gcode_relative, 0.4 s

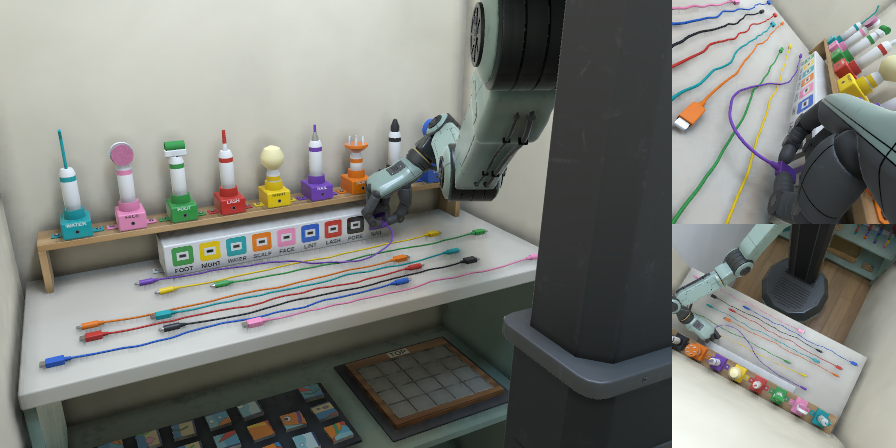R 717 -143 41, 20 10 -97, 4 99 11, 3, tips 21 39 129, 27 69 132, 8 54 75, -14 52 66. Base. Camera -456 454 533, 87 -36 -35, -39 -92 -2

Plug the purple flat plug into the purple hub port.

G91 G1 X2.3 Y1.0 Z0.1 A0.0 B0.0 C0.0 S0.0
M100 (thumb) 1.4 8.0 -5.1
M100 (index) 1.0 -7.1 -5.3
M100 (middle) 0.0 0.1 1.0
M100 (ring) 0.0 -1.0 0.9
